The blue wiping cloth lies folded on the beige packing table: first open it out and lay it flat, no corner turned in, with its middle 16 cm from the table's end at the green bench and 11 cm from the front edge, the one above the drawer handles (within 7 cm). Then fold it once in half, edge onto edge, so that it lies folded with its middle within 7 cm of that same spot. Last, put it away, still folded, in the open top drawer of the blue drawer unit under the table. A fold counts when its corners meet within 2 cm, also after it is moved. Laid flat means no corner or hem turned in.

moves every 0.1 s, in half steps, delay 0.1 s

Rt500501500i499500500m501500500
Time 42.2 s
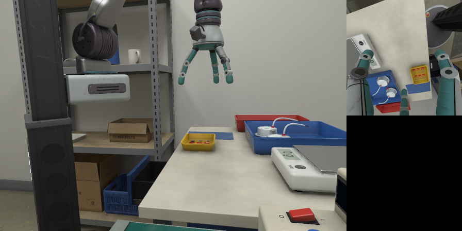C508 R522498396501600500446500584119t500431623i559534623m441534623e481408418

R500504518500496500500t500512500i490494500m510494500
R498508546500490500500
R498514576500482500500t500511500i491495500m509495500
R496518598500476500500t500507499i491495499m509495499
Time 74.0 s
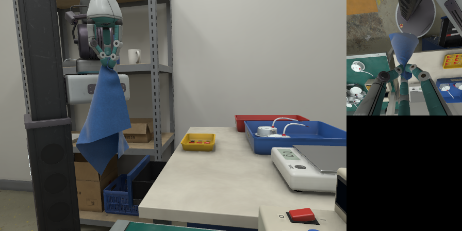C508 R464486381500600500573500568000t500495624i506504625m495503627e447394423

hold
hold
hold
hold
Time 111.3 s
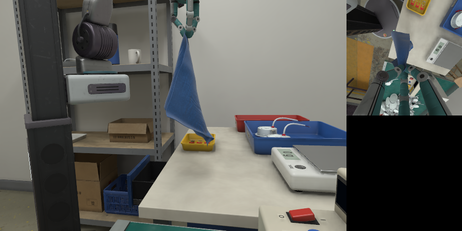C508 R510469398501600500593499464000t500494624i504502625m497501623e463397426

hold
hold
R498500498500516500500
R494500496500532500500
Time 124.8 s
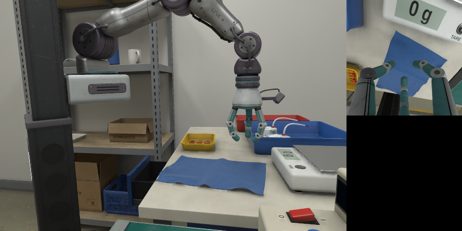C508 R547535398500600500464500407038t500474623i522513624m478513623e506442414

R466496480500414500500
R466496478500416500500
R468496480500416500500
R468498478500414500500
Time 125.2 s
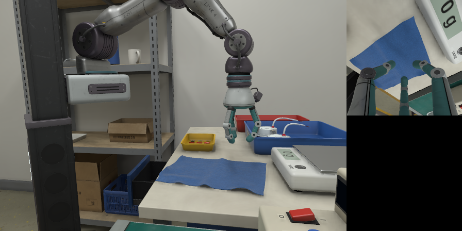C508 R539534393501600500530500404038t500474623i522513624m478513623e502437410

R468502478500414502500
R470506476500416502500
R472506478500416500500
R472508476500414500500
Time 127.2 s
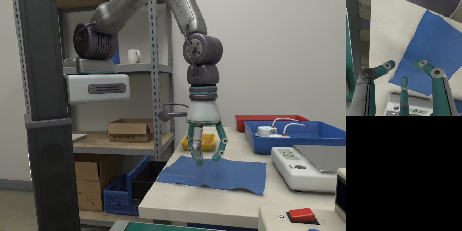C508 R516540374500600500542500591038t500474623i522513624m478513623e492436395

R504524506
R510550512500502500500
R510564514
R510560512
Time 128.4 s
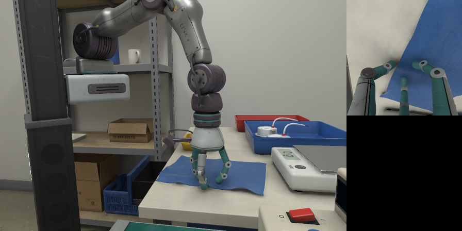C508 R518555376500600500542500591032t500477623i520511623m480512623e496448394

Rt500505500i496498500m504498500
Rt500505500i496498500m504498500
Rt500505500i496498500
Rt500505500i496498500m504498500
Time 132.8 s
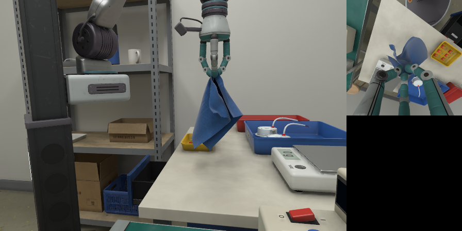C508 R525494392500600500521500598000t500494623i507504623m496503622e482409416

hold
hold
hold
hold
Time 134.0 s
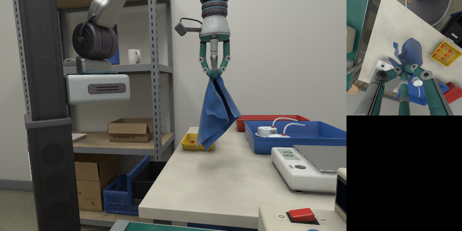C508 R525494392500600500521500598000t500494623i507504623m496503622e482409416

hold
hold
R500500500
hold
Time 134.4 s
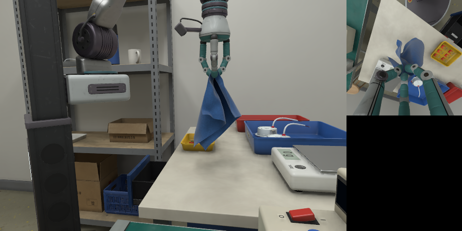C508 R525494392500600500521500598000t500494623i507504623m495503622e482409416

hold
hold
hold
hold
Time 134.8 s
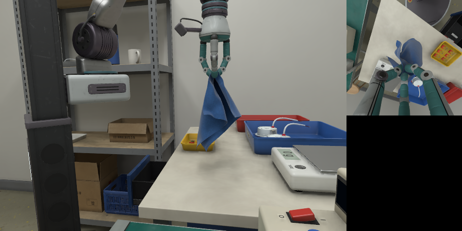C508 R525494392500600500521500598000t500494623i507504623m495503622e482409416

hold
hold
hold
hold
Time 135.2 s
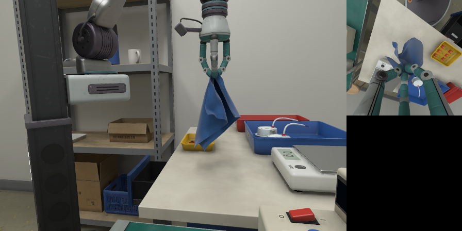C508 R525494392500600500521500598000t500494623i507504623m495503622e482409416

hold
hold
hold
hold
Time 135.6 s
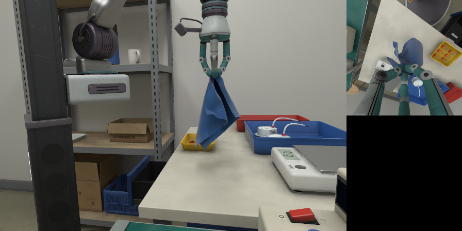C508 R525494392500600500521500598000t500494623i507504623m495503622e482409416

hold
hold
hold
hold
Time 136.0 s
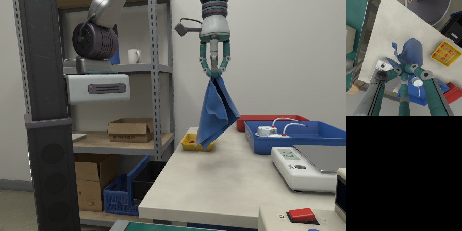C508 R525494392500600500521500598000t500494623i507504623m495503622e482409416

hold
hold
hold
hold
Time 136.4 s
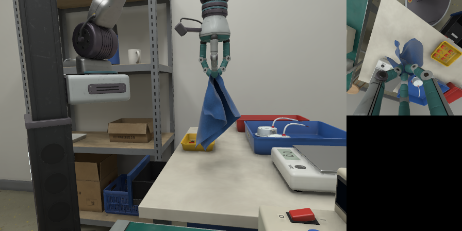C508 R525494392500600500521500598000t500494623i507504623m496503622e482409416

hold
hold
R472500496500502500500
R440500492500506500500
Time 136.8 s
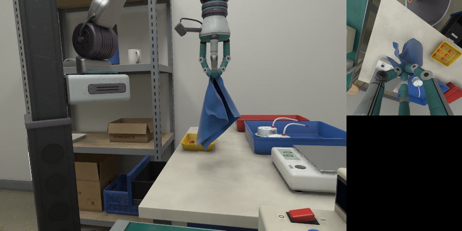C508 R524494392500600500522500598000t500494623i507504623m496503622e481408416

R410500490500508500500
R396500489500508500500
R390502487500510500500
R388502487500510502500
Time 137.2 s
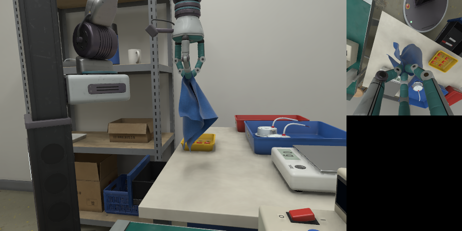C508 R507494390501600499527500596000t500494623i507504623m496503622e472403417

R388502487502510502500
R390502487502510502500
R390508487500510500500
R394518487500510500500
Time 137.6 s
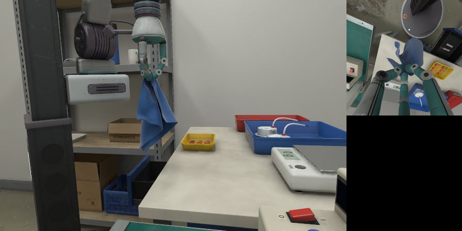C508 R484495387500600500533500594000t500494623i507504623m496503622e460398418

R412546488
R438574490502504500500
R468598492
R490606494500502500500
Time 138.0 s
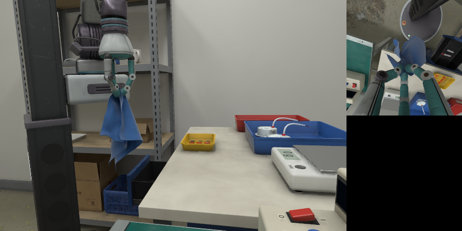C508 R468506385500600500538500593000t500494623i507504623m496502622e455399413

R508606496
R518602498
R530596498
R538588496
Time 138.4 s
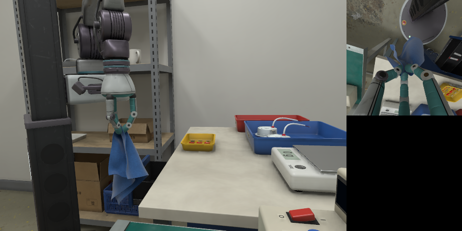C508 R470530384500600500538500593000t500494623i507504623m496502622e466416391

R542580496
R546574498
R550560498
R554546496
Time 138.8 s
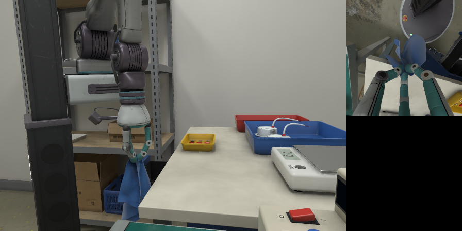C508 R478544383500600500538500593000t500494623i507504623m496502622e475428386

R556532496
R558524496
R560516494
R560512494
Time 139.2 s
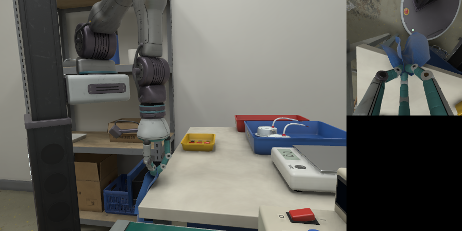C508 R489550381500600500538500593000t500494623i507504623m496503622e484436387

R562508496
R562504496
R558502496
R550502496
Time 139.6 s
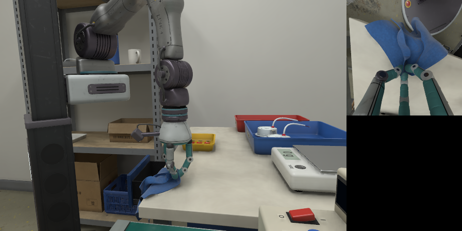C508 R502552380500600500538500593000t500494623i507504623m496503622e490440391

R530500498
R512500500
hold
hold
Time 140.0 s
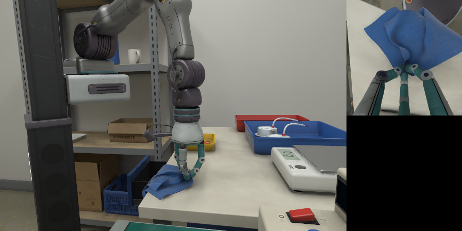C508 R507552380500600500538500593000t500494623i507504623m496503622e493442393

hold
hold
hold
hold
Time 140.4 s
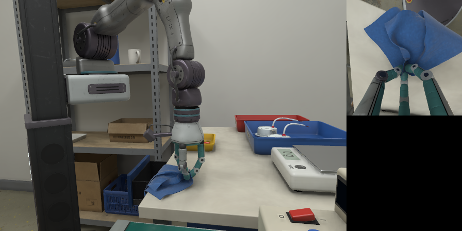C508 R507552379500600500538500593000t500494623i507504623m496502622e493442393

hold
hold
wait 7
R496496502
R480478504
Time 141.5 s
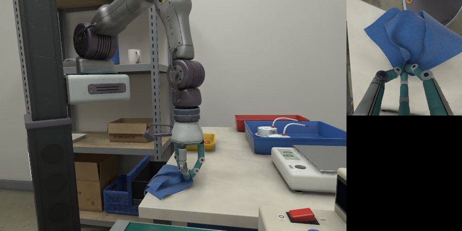C508 R507552379500600500538500593000t500494623i507504623m496503622e493442393

R462456506
R446438506500502500500
R440430508500506500500
R438426508500512500500
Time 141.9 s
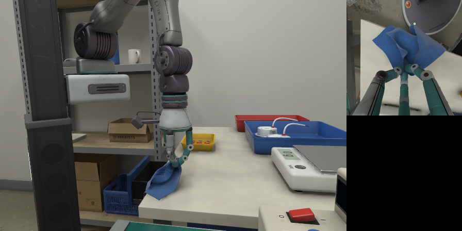C508 R498541381501600499540500592000t500494623i507504623m496503622e485429393

R438426510502518502500
R438426510502526502500
R438426510500532502500
R438426510500538500500
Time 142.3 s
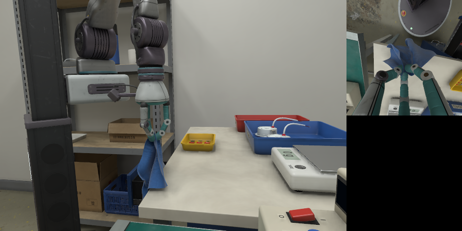C508 R485526383501600499554500584000t500494623i507504623m495503622e473415397

R440430512500542500500
R446438512502550502500
R456448510502558502500
R470464508502562500500
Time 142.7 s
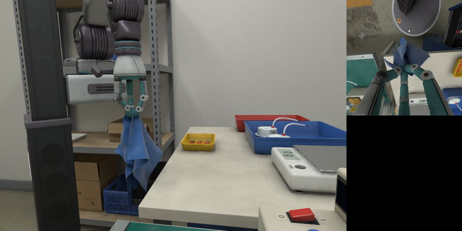C508 R474514385500600500576500565000t500494623i507504623m495503622e464406403

R484478506500564500500
R490488506500564500500
R492492504500562502500
R494494504502562502500
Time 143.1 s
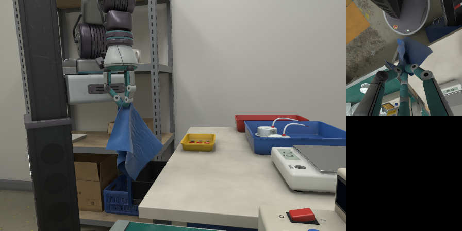C508 R470510386500600499597500525000t500494623i507504623m495503622e458402408

R494494504500564500500
R494492506500564500500
R492492506500562500500
R492492506500562500500
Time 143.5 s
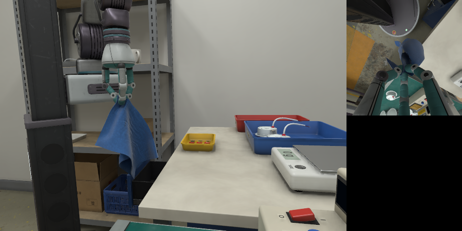C508 R469508387500600500598500481000t500494623i507504623m495503622e457400409

R494494504500564500500
R496494504500564500500
R496496504500564500500
R496498504500564500500
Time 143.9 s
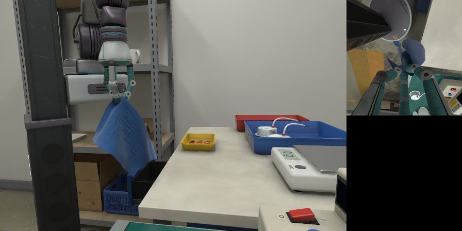C508 R467507388500600500577500436000t500495623i507504623m495503622e455399411

R498500502500564500500t500529476
R500502502500562500500
R502504500500562500500
R502504500500564500500
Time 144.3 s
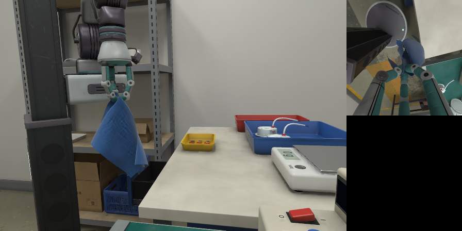C508 R467507388500600500542499409000t500495623i507504623m495503622e455399411

R502504500500564500500
R502504502500564500500
R502504502500562500500
R500504502500562500500
